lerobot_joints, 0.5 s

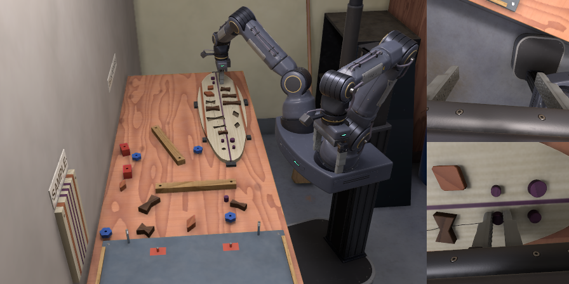R joints 40 37 -49 78 28 57 -77, 217 -679 31, 0 0 -100, -23 -97 0, 15. L joints 23 -8 -1 90 -18 90 -26, 298 435 308, 0 0 -100, 0 -100 0, 110. Torso joints 532. Base. Camera 946 1376 1080, -26 -80 -54, -95 33 -2
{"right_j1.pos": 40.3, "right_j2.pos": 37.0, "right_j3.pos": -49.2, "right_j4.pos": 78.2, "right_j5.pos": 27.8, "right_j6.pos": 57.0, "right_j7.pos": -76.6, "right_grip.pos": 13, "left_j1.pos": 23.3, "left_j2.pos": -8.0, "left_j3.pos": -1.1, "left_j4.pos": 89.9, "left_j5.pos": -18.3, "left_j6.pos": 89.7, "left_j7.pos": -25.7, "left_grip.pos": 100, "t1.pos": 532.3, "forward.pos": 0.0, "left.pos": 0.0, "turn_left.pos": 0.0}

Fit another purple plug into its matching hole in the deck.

{"right_j1.pos": 39.9, "right_j2.pos": 36.4, "right_j3.pos": -49.3, "right_j4.pos": 78.7, "right_j5.pos": 27.4, "right_j6.pos": 56.9, "right_j7.pos": -76.4, "right_grip.pos": 27, "left_j1.pos": 23.2, "left_j2.pos": -8.0, "left_j3.pos": -1.1, "left_j4.pos": 89.7, "left_j5.pos": -18.3, "left_j6.pos": 89.9, "left_j7.pos": -25.6, "left_grip.pos": 100, "t1.pos": 531.6, "forward.pos": -0.1, "left.pos": 0.0, "turn_left.pos": 0.0}
